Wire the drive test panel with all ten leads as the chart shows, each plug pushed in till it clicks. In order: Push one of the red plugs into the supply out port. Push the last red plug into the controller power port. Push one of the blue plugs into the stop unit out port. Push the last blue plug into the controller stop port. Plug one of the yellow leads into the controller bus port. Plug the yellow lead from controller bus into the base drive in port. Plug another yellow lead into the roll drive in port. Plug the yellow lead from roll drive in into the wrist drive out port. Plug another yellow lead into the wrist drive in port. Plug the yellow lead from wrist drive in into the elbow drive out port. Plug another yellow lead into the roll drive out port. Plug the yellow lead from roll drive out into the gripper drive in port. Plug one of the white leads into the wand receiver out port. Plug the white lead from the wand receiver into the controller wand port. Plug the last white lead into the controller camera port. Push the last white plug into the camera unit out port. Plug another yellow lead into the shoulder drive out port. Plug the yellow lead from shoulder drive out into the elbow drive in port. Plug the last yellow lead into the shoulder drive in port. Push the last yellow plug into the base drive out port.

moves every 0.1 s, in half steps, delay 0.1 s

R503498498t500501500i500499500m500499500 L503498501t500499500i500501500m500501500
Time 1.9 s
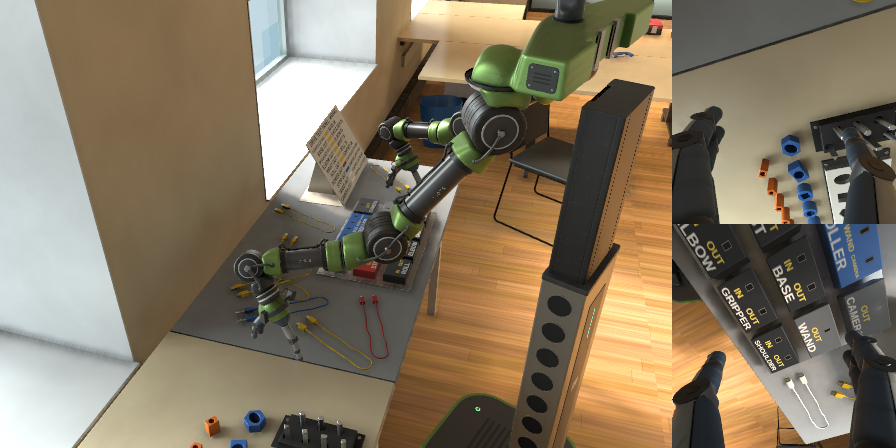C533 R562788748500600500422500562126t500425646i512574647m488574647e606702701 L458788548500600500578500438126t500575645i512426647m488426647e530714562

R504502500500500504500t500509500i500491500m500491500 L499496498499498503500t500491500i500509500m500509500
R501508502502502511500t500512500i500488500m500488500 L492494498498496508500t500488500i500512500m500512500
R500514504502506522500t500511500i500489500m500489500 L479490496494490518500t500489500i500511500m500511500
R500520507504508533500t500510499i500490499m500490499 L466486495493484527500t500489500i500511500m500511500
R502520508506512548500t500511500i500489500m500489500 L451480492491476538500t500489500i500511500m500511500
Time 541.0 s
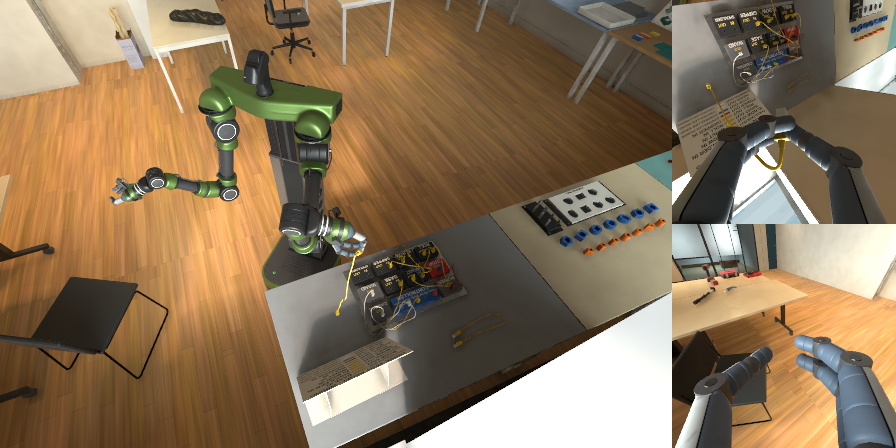C554 R245797509408534521519492598024t500479646i512520647m488520647e356829548 L518725389553585503585447497000t500509644i512503640m488485646e473764426

B455557498
B454559498
B454560498
B454561497
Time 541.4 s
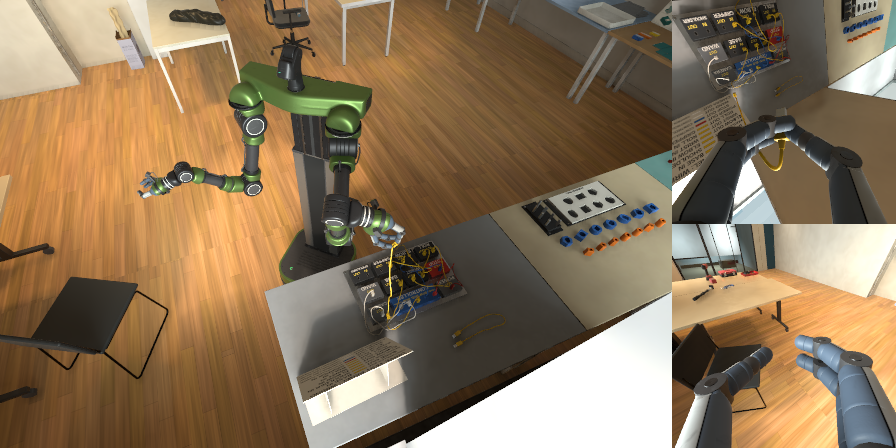C554 R275796518408534521520492598024t500479646i512520647m488520647e385829556 L547725397553585502585447496000t500509644i512503640m488485646e501764434

B454560498
B455559498
B457557498
B458554498
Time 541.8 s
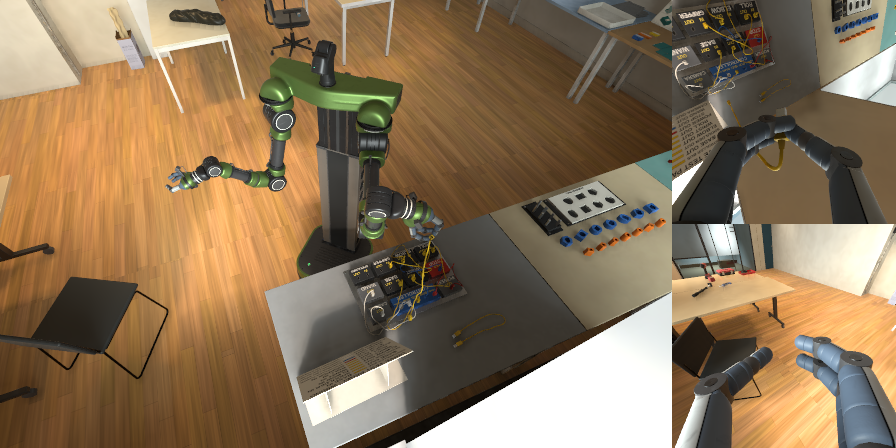C554 R305796527409534522520492598024t500479646i512520647m488520647e415829565 L576725404553585502585447496000t500509644i512503640m488485646e530764441

B460551498
B463548498
B466545498
B469540499
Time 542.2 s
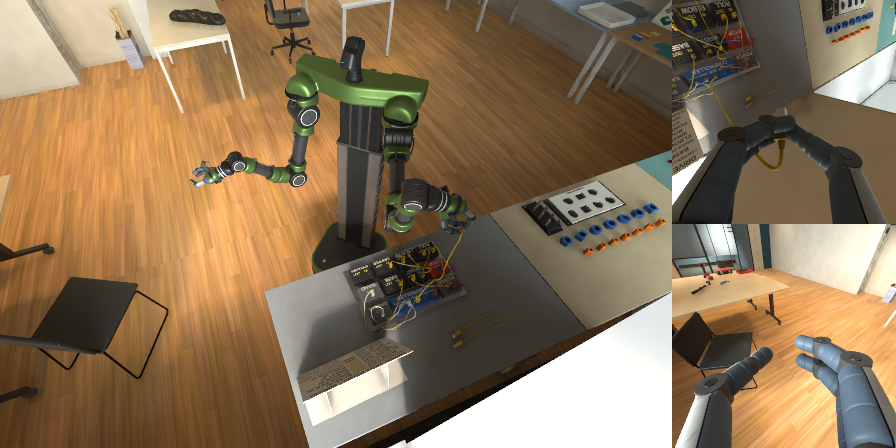C554 R330796535409534522521492597024t500479646i512520647m488520647e441829572 L601725411553585501585447495000t500509644i512503640m488485646e556764448

B473535499
B478529499
B482524499
B486518499
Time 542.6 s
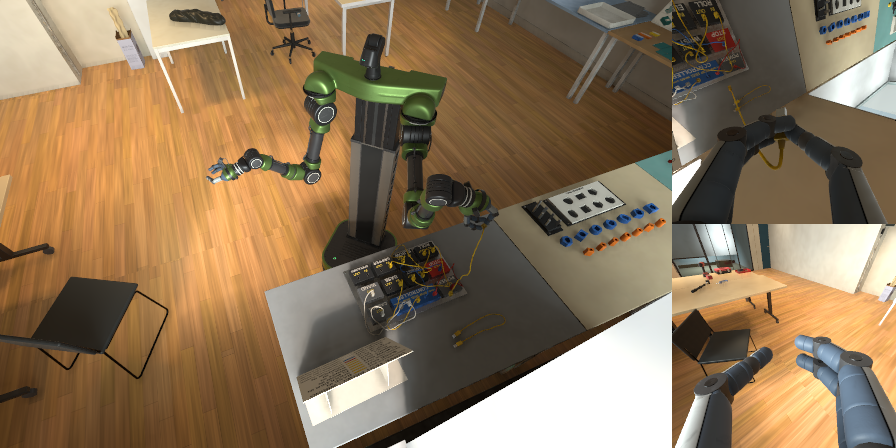C554 R348796540409534523521492597024t500479646i512520647m488520647e459829577 L618725414553585501585447495000t500509644i512503640m488485646e573764452

B490512499
B495506500
hold
hold
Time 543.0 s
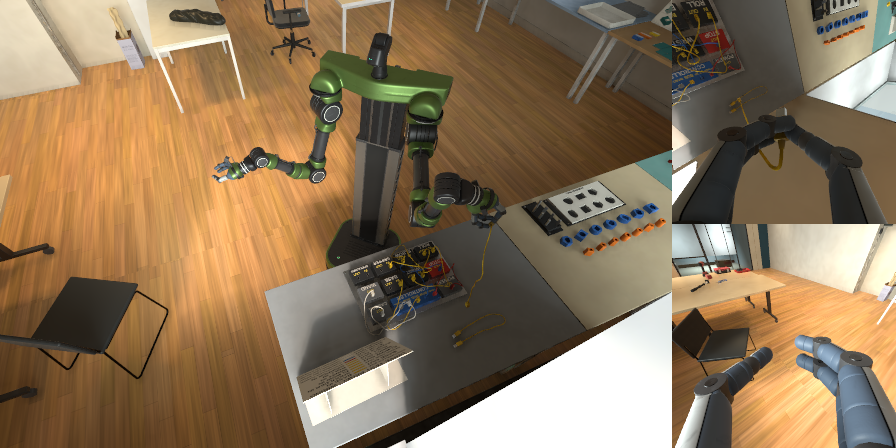C554 R353796542409534523521492597024t500479646i512520647m488520647e466829579 L623725416553585501585447495000t500509644i512503640m488485646e580764454

hold
hold
hold
Lt500483492m500531483
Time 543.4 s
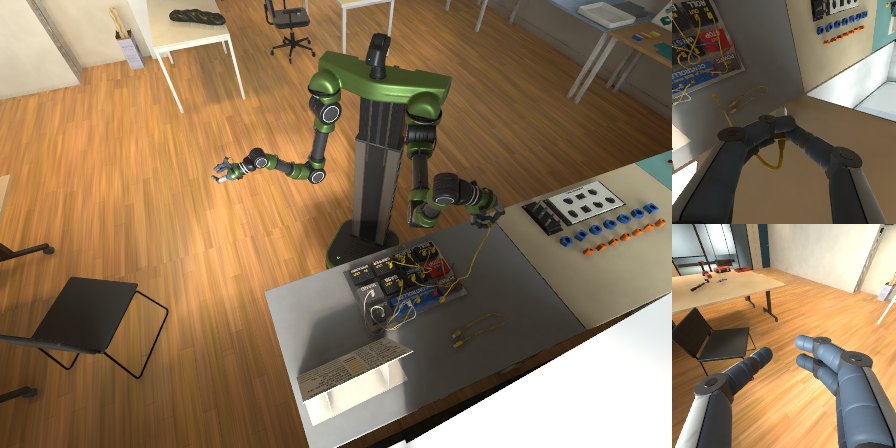C554 R352796541409534523521492597024t500479646i512520647m488520647e466829579 L622725416553585501585447495000t500509644i512503640m488485646e580764454

hold
hold
hold
hold
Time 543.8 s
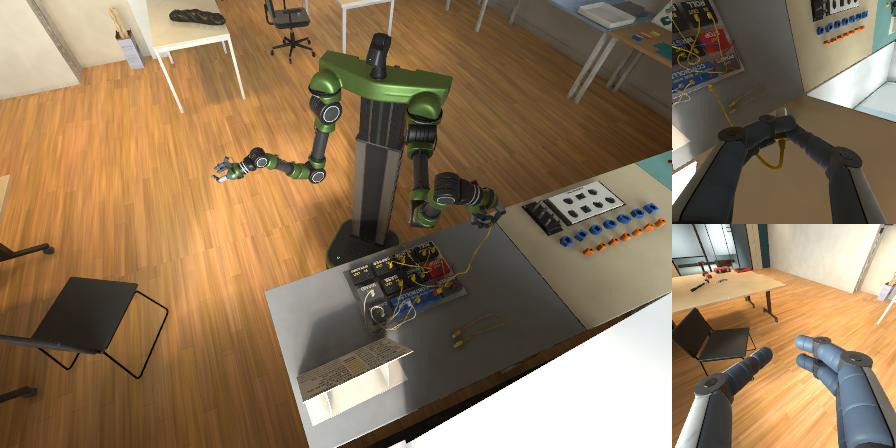C554 R352796541409534523521492597024t500479646i512520647m488520647e466829579 L622725416553585501585447495000t500510644i512503640m488485646e580764454

hold
hold
hold
hold
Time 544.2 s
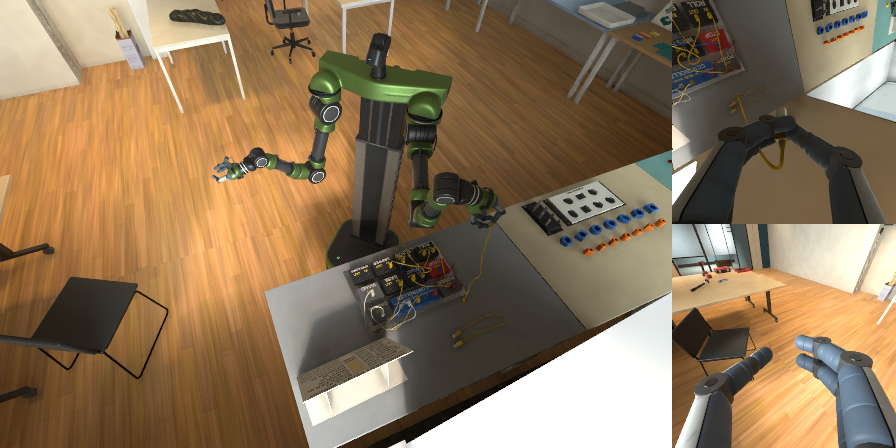C554 R352796541409534523521492597024t500479646i512520647m488520647e466829579 L622725416553585501585447495000t500510644i512503640m488485646e580764454

hold
hold
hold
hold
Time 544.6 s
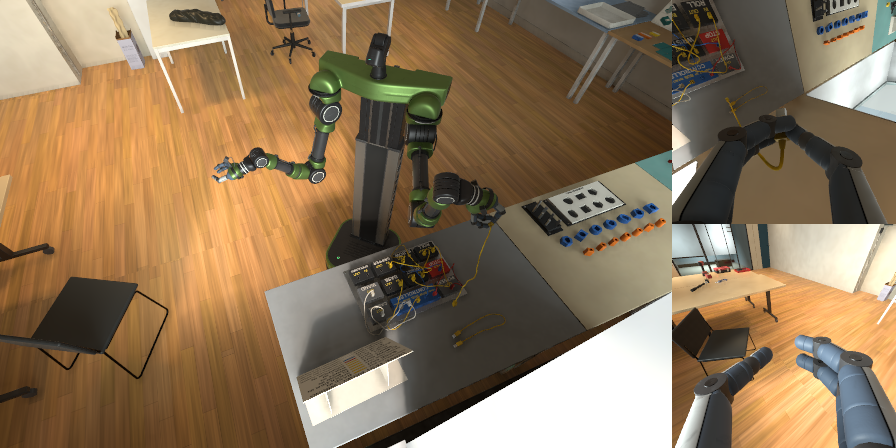C554 R352796541409534523521492597024t500479646i512520647m488520647e466829579 L622725416553585501585447495000t500510644i512503640m488485646e580764454

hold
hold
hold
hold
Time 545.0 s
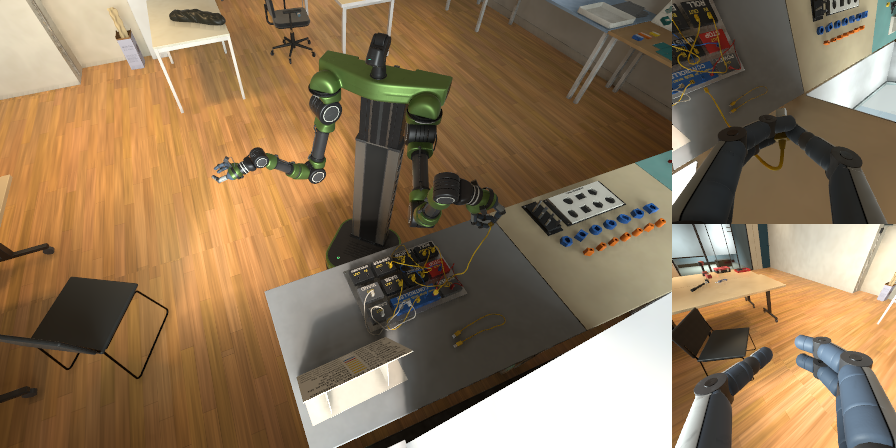C554 R352796541409534523521492597024t500479646i512520647m488520647e466829579 L622725416553585501585447495000t500510644i512503640m488485646e580764454

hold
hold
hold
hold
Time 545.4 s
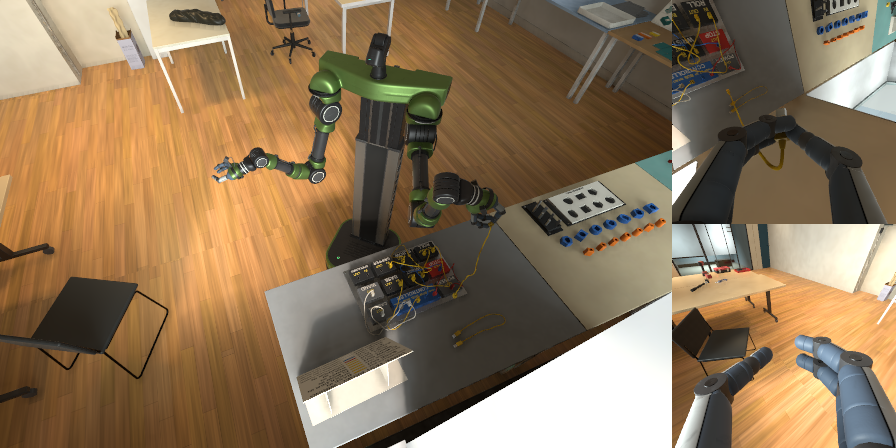C554 R352796541409534523521492597024t500479646i512520647m488520647e466829579 L622725416553585501585447495000t500510644i512503640m488485646e580764454

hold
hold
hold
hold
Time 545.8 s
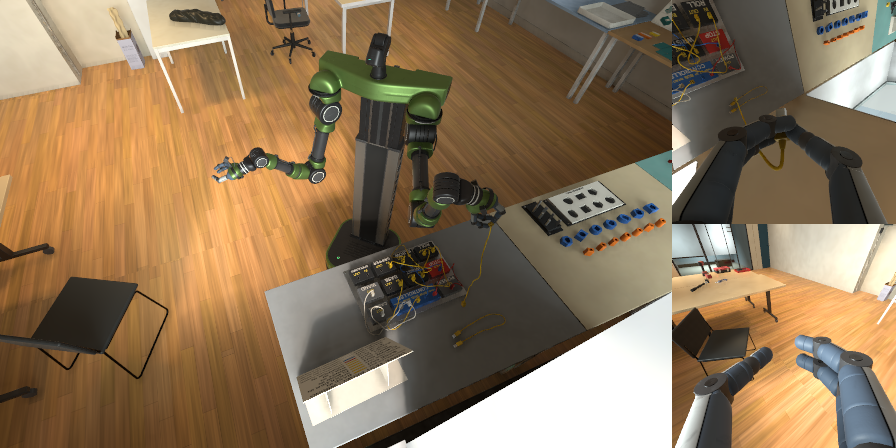C554 R352796541409534523521492597024t500479646i512520647m488520647e466829579 L622725416553585501585447495000t500510644i512503640m488485646e580764454

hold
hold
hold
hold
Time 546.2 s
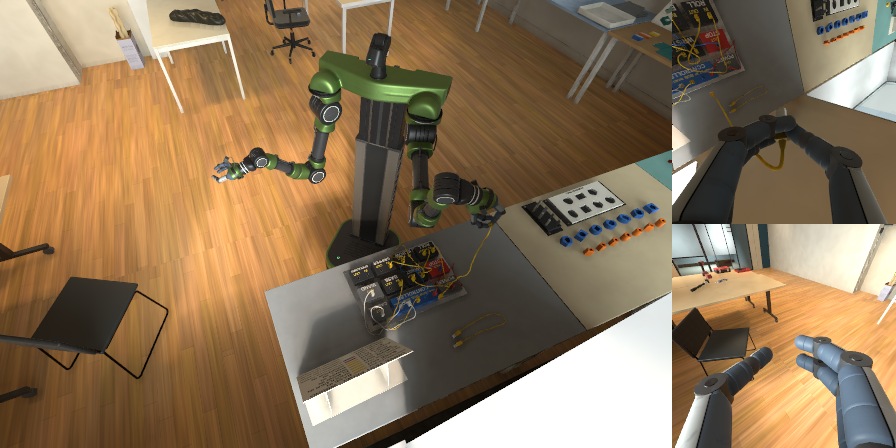C554 R352796541409534523521492597024t500479646i512520647m488520647e466829579 L622725416553585501585447495000t500510644i512503640m488486646e580764454

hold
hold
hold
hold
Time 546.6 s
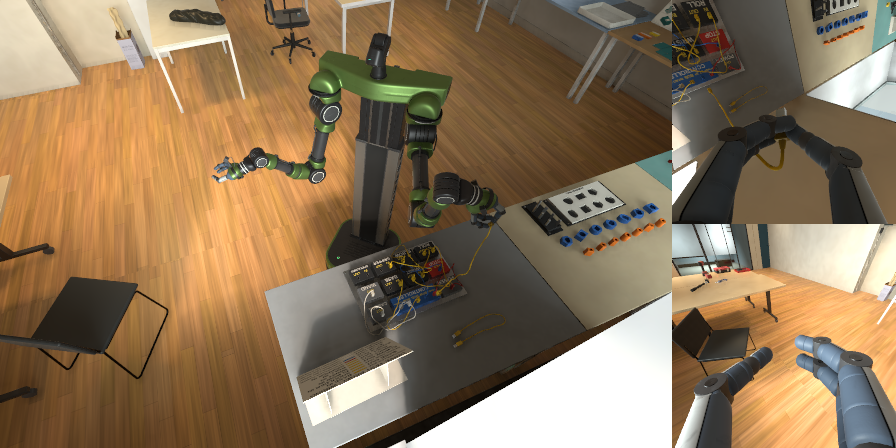C554 R352796541409534523521492597024t500479646i512520647m488520647e466829579 L622725416553585501585447495000t500510644i512503640m488486646e580764454

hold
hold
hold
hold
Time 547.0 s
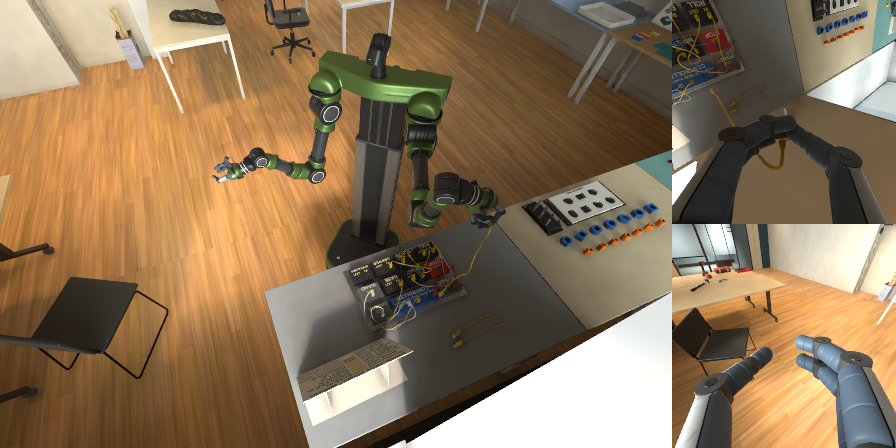C554 R352796541409534523521492597024t500479646i512520647m488520647e466829579 L622725416553585501585447495000t500510644i512503640m488486646e580764454

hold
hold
L493498495500504500500
L482498483498510502500t500481491m500530484
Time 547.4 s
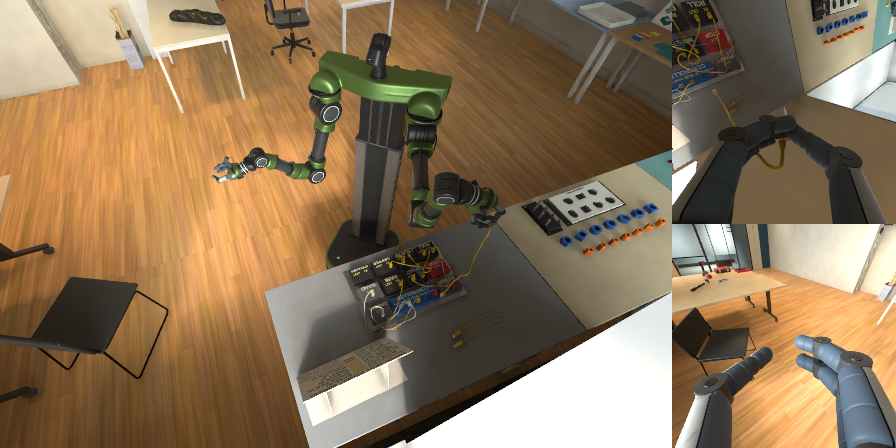C554 R352796541409534523521492597024t500479646i512520647m488520647e466829579 L622725416553585501585447495000t500510644i512503640m488486646e580764454

L463498466498520502500
L443500451497528504500
L420500437497538506500
L402500428495544507500
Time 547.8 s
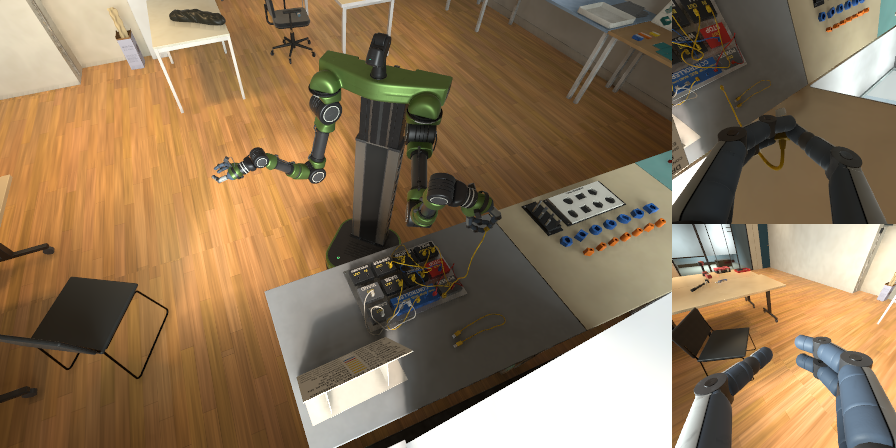C554 R352796541409534523521492597024t500479646i512520647m488520647e466829579 L616725410552585495584448486000t500510644i512503640m488486646e577764454

L390500427495548509500
L381500429495548509500
L376500435494548511500
L372500440494546511500
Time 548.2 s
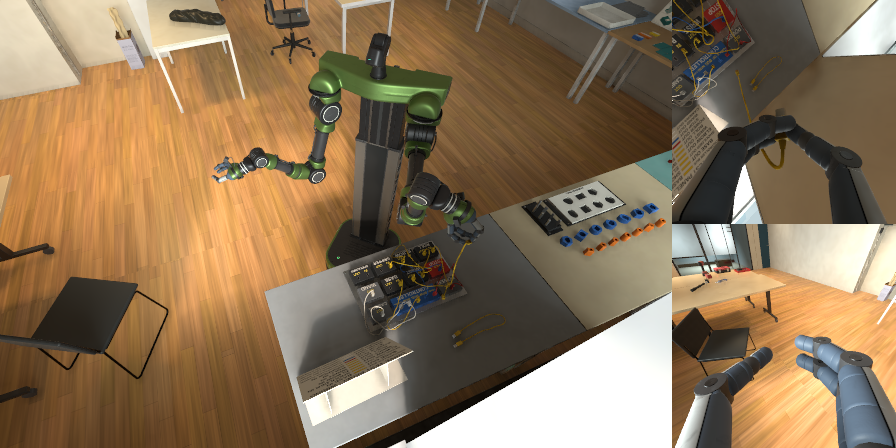C554 R352796541409534523521492597024t500479646i512520647m488520647e466829579 L599726398545587481581451467000t500510644i512503640m488486646e569761455

L368500448496546514500
L363500455496546514500
L360500463498546516500
L359502469498544516500
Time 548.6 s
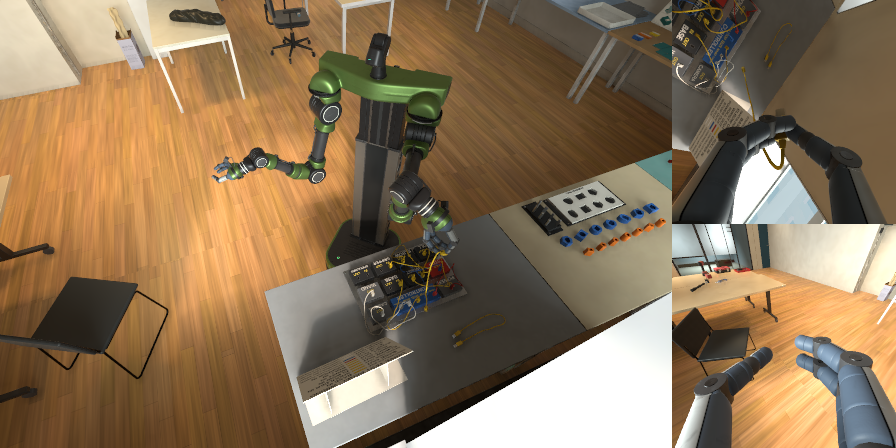C554 R352796541409534523521492597024t500479646i512520647m488520647e466829579 L578726389533589470573455448000t500510644i512503640m488486646e560759456

L358502476497542518500
L357504484499542518500
L358506491499540518500
L359512497501540518500
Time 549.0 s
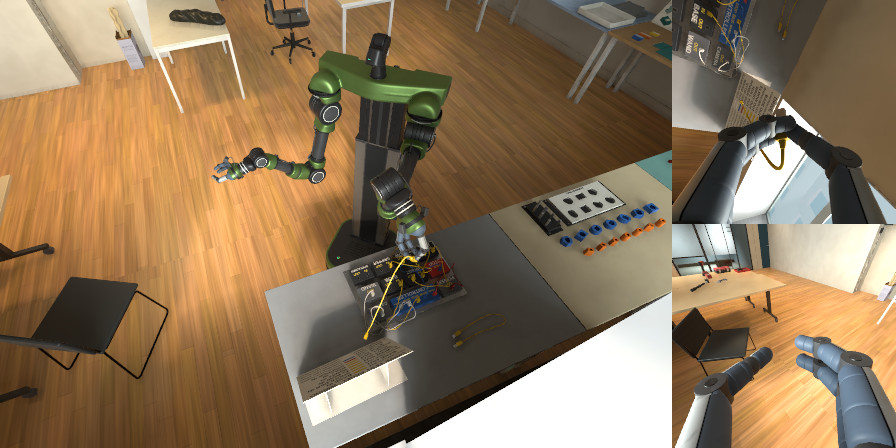C554 R352796542409534523521492597024t500479646i512520647m488520647e466829579 L555727384518591463563461433000t500510644i512503640m488486646e552756458

L362526501501538518500
L365540508501536518500
L371558513502534516500
L376570516502532516500
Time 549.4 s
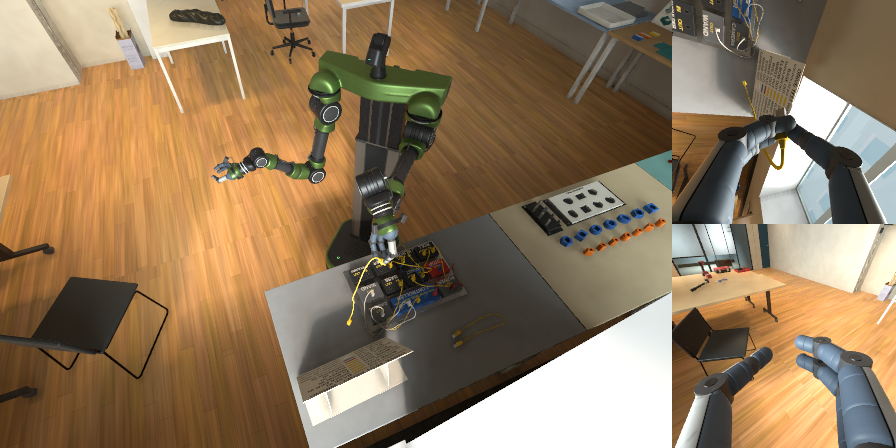C554 R352796542409534523521492597024t500479646i512520647m488520647e466829579 L532731384502593462551467421000t500510644i512503640m488486646e545756461

L379580522504532517500
L382582529506532517500
L383584535506530517500
L385584541507530517500
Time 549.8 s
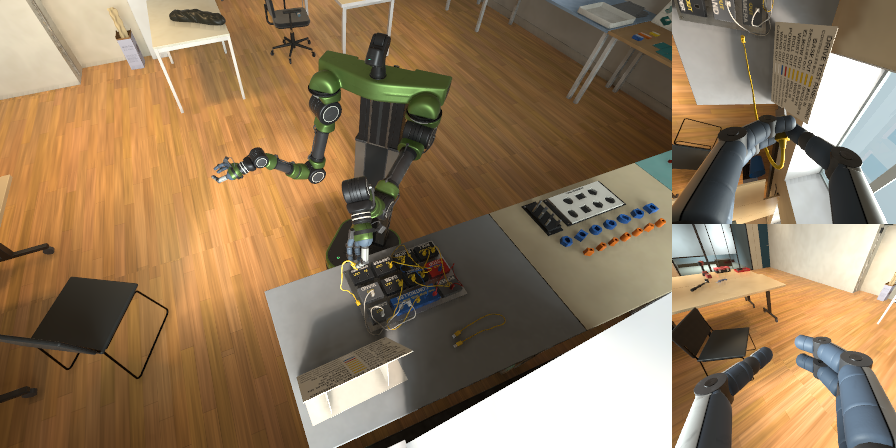C554 R352796542409534523521492597024t500479646i512520647m488520647e466829579 L512743387488593465539472412000t500510644i512503640m488486646e540764466

L388584546507528519500
L393584551507528519500
L413590554507526517500
L435596555506522515500
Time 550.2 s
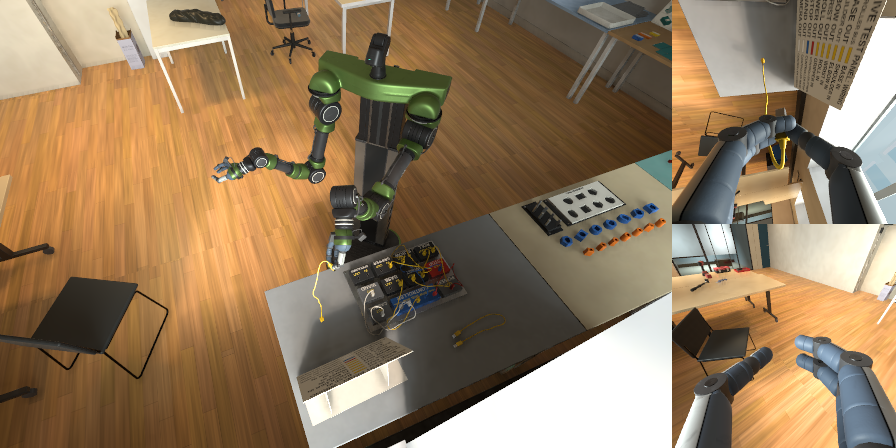C554 R352796542409534523521492597024t500479646i512520647m488520647e466829579 L494757394474592472528479406000t500510644i512503640m488486646e536773472

L472606554504518513500
L502616555502514510500
L532622555501512508500
L552624556501510506500
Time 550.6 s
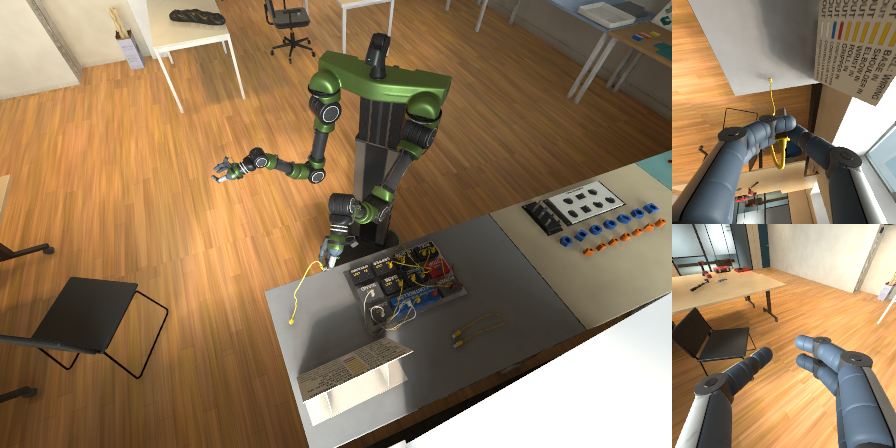C554 R352797542409534523521492597024t500479646i512520647m488520647e466829579 L488774403466591476520482404000t500510644i512503640m488486646e538787480

L564624556499510504500
L566624557499510504500
L569626553498512502500
L566620546498514502500
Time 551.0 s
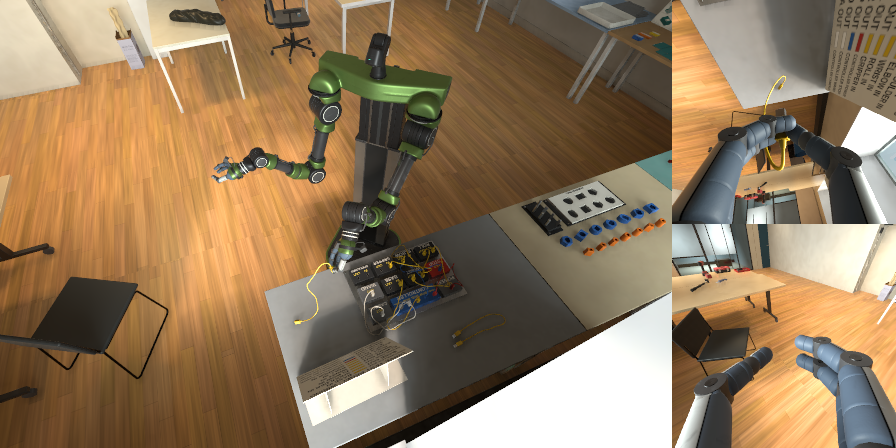C554 R352796542409534523521492597024t500479646i512520647m488520647e466829579 L497793411462590478515482403000t500510644i512503640m488486646e549805490

L548588533500512502500
L530550519
hold
hold
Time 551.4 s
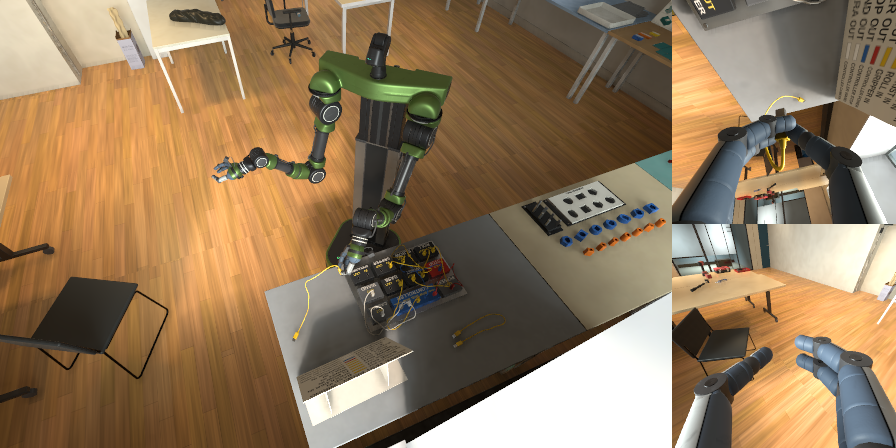C554 R352796542409534523521492597024t500479646i512520647m488520647e466829579 L504807416460589480509482402000t500510645i512503640m488486646e559816500

hold
hold
hold
hold
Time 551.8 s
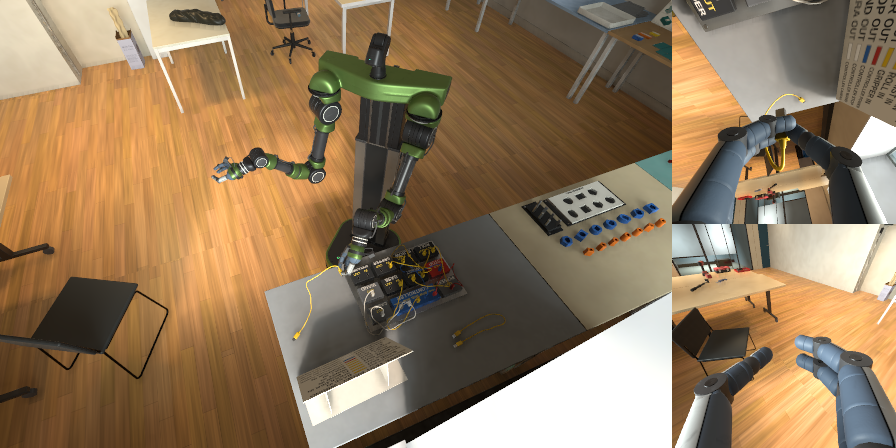C554 R352796542409534523521492597024t500479646i512520647m488520647e466829579 L504807416460589480509482402000t500510645i512503640m488486646e559817501

L504498501
L504498501
hold
L504498501
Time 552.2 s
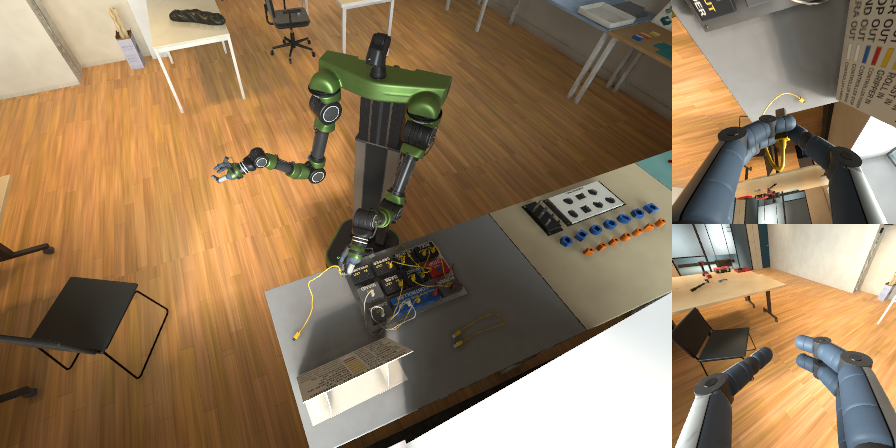C554 R352796542409534523521492597024t500479646i512520647m488520647e466829579 L504807416460589480509482402000t500510645i512503640m488486646e559817501

hold
hold
L522534517498506502500
L542570533497510504500
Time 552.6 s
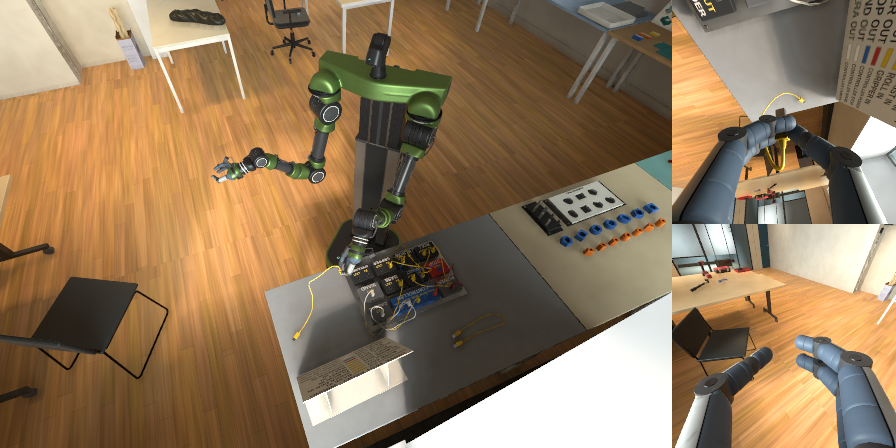C554 R352796542409534523521492597024t500479646i512520647m488520647e466829579 L504807416460589480509482402000t500510645i512503640m488486646e559817501

L559600549497514506500t500480490m500529485
L566604561497514508500
L567600567497512510500
L566592573498512512500
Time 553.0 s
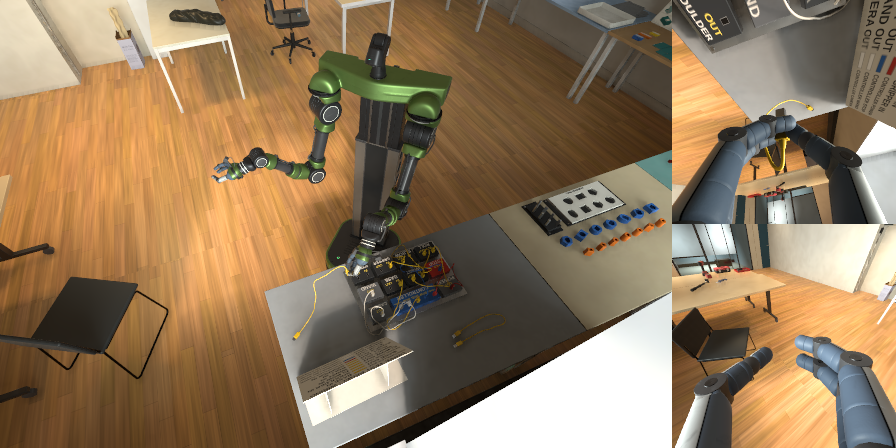C554 R352796542409534523521492597024t500479646i512520647m488520647e466829579 L513822423456588481503480402000t500510644i512503640m488486646e568824512

L563584576498510512500
L559578578498508512500
L550578570496506512500
L540580559497504510500
